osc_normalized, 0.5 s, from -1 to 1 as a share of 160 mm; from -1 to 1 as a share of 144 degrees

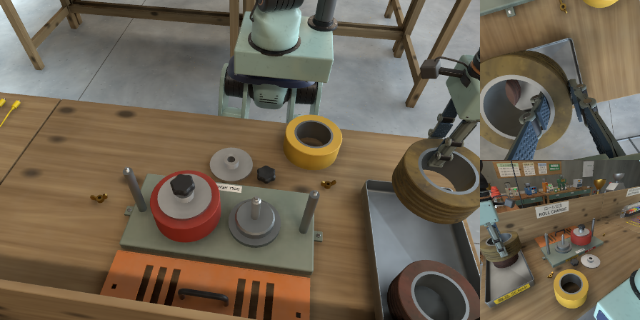R 422 346 232, -1 0 -100, -100 -2 1, 31. Base. Camera 909 30 729, -63 -9 -77, -15 99 1

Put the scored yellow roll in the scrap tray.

[-0.014, 0.141, -0.509, 0.000, 0.000, 0.000, 0.72, 0.000, 0.000, 0.000]
